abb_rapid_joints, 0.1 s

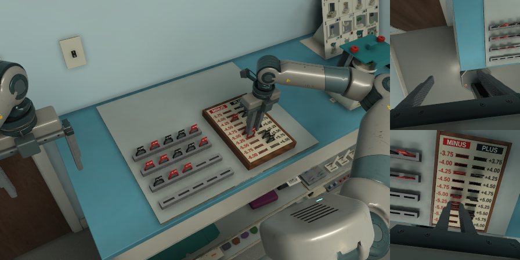R joints 114 58 -104 110 -76 91 -129, 546 -345 87, 0 0 -100, -1 -100 0, 23. L joints 151 45 -122 97 -50 101 -136, 502 318 328, 0 0 -100, 0 -100 0, 128. Torso joints 619. Base. Camera 21 271 917, 55 -38 -74, -52 -85 5
T_ROB_R: MoveAbsJ [114.2,57.8,-104.4,110.1,-76.0,91.5,-128.5], vmax, fine, tool0;
T_ROB_R: g_MoveTo 22.8;
T_ROB_L: MoveAbsJ [150.6,45.4,-122.2,96.9,-49.5,100.7,-136.5], vmax, fine, tool0;
T_ROB_L: g_MoveTo 128.0;
Set_torso [618.5];
Set_base [0.0,0.0,0.0];

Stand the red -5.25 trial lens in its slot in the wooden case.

T_ROB_R: MoveAbsJ [113.8,58.0,-106.3,110.8,-76.9,89.5,-128.4], vmax, fine, tool0;
T_ROB_R: g_MoveTo 0.0;
T_ROB_L: MoveAbsJ [150.6,45.3,-122.2,96.8,-49.5,100.8,-136.5], vmax, fine, tool0;
Set_torso [617.4];
Set_base [-0.1,0.0,0.0];
